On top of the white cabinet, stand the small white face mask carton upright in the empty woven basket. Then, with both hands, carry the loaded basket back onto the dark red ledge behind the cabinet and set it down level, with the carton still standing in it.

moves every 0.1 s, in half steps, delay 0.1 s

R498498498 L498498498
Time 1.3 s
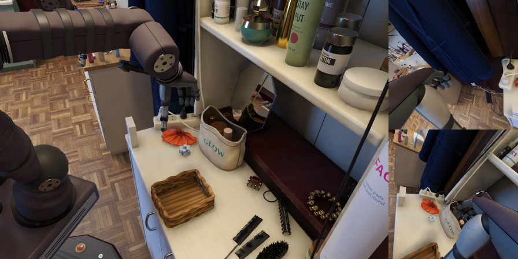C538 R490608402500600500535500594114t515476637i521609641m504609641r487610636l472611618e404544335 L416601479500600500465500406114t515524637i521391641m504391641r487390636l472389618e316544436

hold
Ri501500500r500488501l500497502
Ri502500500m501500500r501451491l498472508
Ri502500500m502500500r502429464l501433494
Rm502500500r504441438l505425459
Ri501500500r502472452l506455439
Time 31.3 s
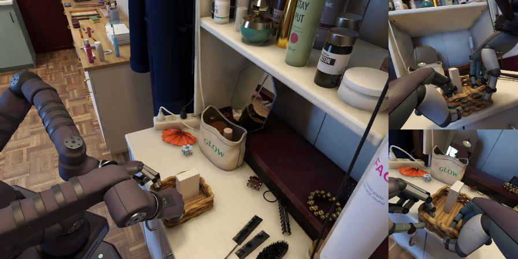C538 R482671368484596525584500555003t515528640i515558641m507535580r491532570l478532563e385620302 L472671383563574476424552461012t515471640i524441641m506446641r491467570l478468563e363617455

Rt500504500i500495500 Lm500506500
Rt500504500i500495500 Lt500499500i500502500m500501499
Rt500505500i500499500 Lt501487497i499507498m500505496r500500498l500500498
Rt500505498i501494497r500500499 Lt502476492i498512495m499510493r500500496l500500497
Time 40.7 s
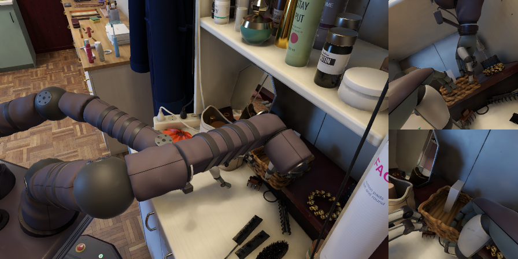C538 R561650386482596523577500563011t515522639i515562640m507535579r491532570l478532562e467588322 L539658393571569509435570471084t515508640i524408641m506409640r491468570l478468562e402611417

L498502498
hold
hold
hold
hold
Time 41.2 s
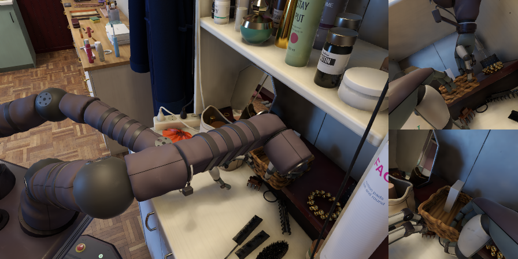C538 R561650386482596523577500563011t515522639i515562640m507535579r491532570l478532562e467588322 L539658392571569510435571471084t515508640i524408641m506409640r491468570l478468562e402611417

hold
L496496499
Rr500501499
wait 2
R500498502 L496502501t500506500i500494500m500494500
R505498505r500500501 L498506500t500512500i500488500m500488500
R510498508 L501508504
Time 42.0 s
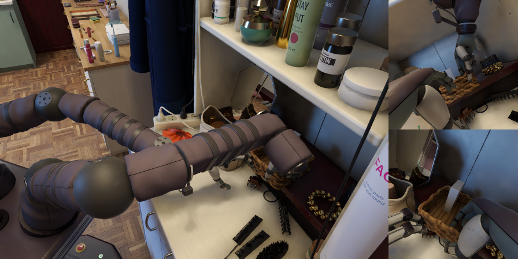C538 R561650387482596523577500563011t515522639i515562640m507535579r491533569l478532562e467588322 L539658392571569510435571471087t515509640i524407641m506407640r491468570l478468562e402611417

R514498509r500499501 L505506505
R517496513500502500500 L510502510
R519496514500504500500 L515502513
R524496518 L522500518m500499500
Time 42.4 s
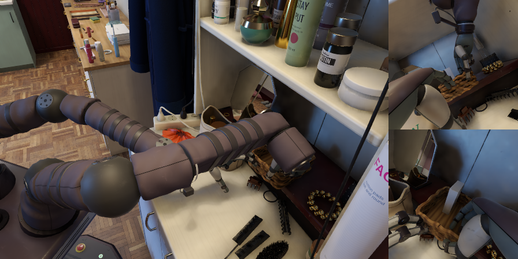C538 R564650389481596523578500563011t515522639i515562640m507535579r491532571l478532562e470589325 L540660394571569510435571471108t515520639i524396641m507397640r491468570l478468562e403613416

R526498517500506500500 L527498521
R528496519500506500500 L529496523
R526496519500506498500 L529494523
R526496517500506498500 L528496519
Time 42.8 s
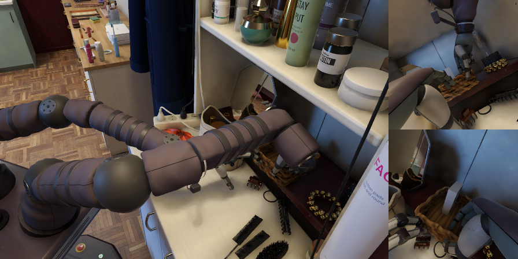C538 R569650392482596523580500560011t515522639i515562640m507535579r491532571l478532562e474591328 L545660397571569510435570471108t515520639i524396641m507397640r491468570l478468562e404618413

R522498516500506500500 L526494517
R519496512 L521496514
R517496511500504500500 L515496515
R512496510 L513496512
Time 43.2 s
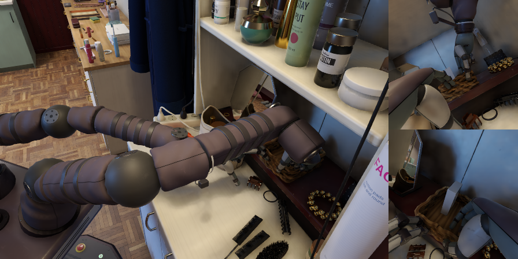C538 R574650395483596524582501558011t515522639i515562640m507535579r491532571l478532562e477593332 L550659400571570510435570471108t515520639i524396641m507397640r491468570l478468562e406623409

R509496506 L508498509
R505498503500502498500
R500498500 L498498502
hold
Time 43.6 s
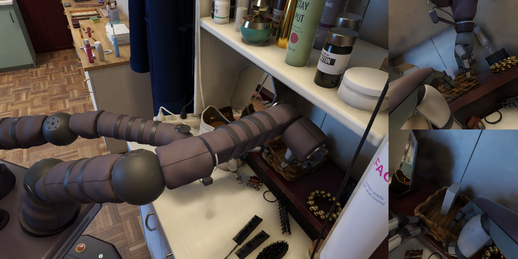C538 R576650396483596524582500557011t515522639i515562640m507535579r491532571l478532562e478593333 L552659402571569510435570471108t515520639i524396641m507397640r491468570l478468562e406626407

hold
hold
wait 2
L492498500
hold
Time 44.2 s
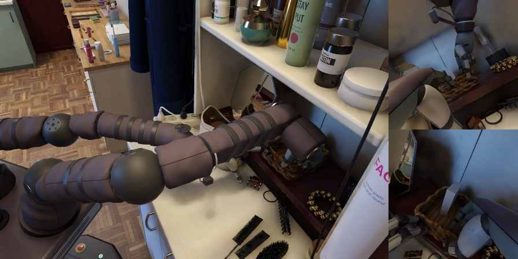C538 R576650396484596524582500557011t515522639i515562640m507535579r491532571l478532562e478593333 L553659402571569510435571471108t515520639i524396641m507396640r491468570l478468562e406626406

hold
hold
R491488496502500498500 L484494493
R484474491505500493500 L471490488
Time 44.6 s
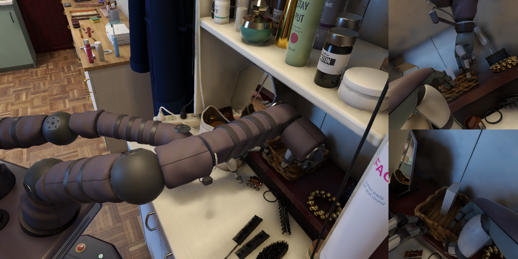C538 R576650396484596524582500557011t515522639i515562640m507535579r491532571l478532562e478593333 L552659402571569510435571471108t515520639i524396641m507396640r491468570l478468562e406625407

R482454491507500486500 L449482480
R482440489511500482500 L432478475
R467440478512500479500 L413472475
R443450463511500482500 L401466477e459414561
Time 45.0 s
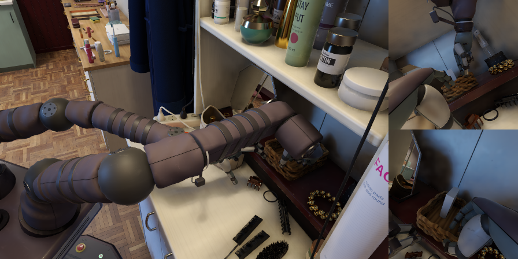C538 R574644395490596527582493556011t515522639i515562640m507535579r491532571l478532562e473589329 L545657399572569510436571471108t515520639i524396641m507396640r491468570l478468562e404615414

R418464447508500488500 L392460481e453416561
R404476438507500493500e402470430 L388458482e450420553
R397484433505500495500e400482429 L397460484
R398488431503500495500 L412466487
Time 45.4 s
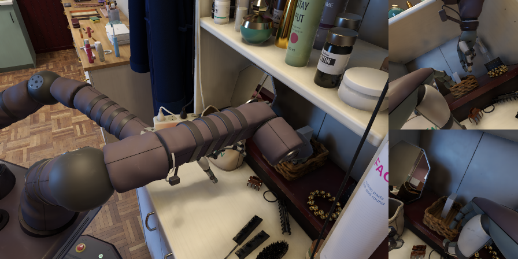C538 R560636386499595533581481555011t515522639i515562640m507535579r491532571l478532562e453580316 L525650395572569510436571471108t515520639i524396641m507396640r491468570l478468562e393596427

R406488439503500495500 L433474489
R420490449 L454482493
R439492461 L474490495
R458494472502498500500
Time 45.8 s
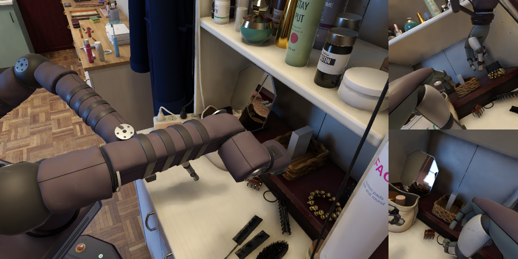C538 R545635376503594534581478555011t515522639i515562640m507535579r491532571l478532562e437579307 L514646393572569510436571471108t515520639i524396641m507396640r491468570l478468562e388590430

R476496484 L496498501
hold
hold
hold
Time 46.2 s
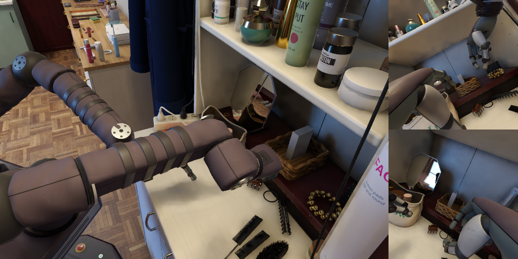C538 R541634373503594535580477555011t515522639i515562640m507535579r491532571l478532562e434580305 L514646393571569510435571471108t515520639i524396641m507396640r491468570l478468562e388590430

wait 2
L500498502
hold
L500498502
hold
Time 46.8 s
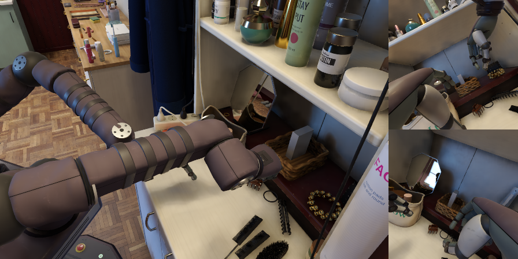C538 R541634373502594535580477555011t515522639i515562640m507535579r491532571l478532562e434580305 L514645393571569510435571471108t515520639i524396641m507396640r491468570l478468562e388590430

hold
hold
hold
hold
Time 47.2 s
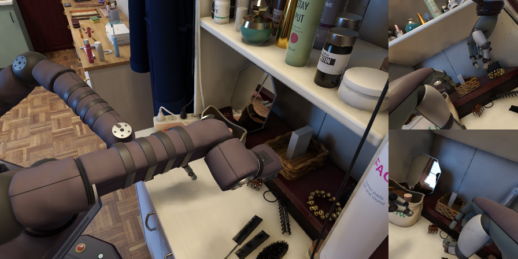C538 R541634373502594535580477555011t515522639i515562640m507535579r491532571l478532562e434580305 L514645393571569510435571471108t515520639i524396641m507396640r491468570l478468562e388590430

hold
hold
hold
hold
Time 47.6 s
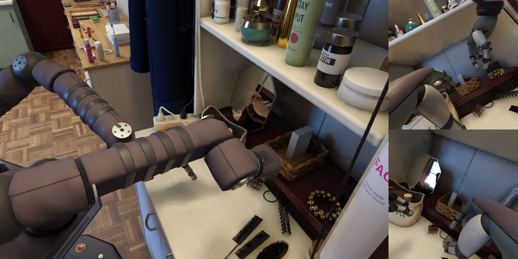C538 R541634373502594535580477555011t515522639i515562640m507535579r491532571l478532562e434580305 L514645393571569510435571471108t515520639i524396641m507396640r491468570l478468562e388590430

done
